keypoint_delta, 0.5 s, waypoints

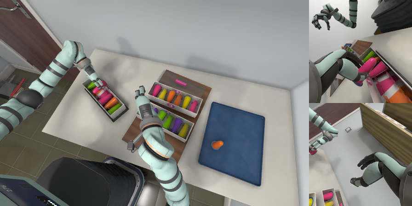R -61 451 227, -6 76 65, -26 -64 72, 38, tips 13 14 104, 18 64 105, 3 65 105. L -327 631 401, 6 99 -14, -72 14 68, 22, tips 13 -22 104, 17 -56 105, 3 -56 105. Base. Camera 760, -4 91 42, 100 5 0

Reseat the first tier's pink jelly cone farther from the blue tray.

R502500497502504494501499502t500499500i500499500m500500500 L478514499515498506491504523t500489497i500507498m500505498 B500500500
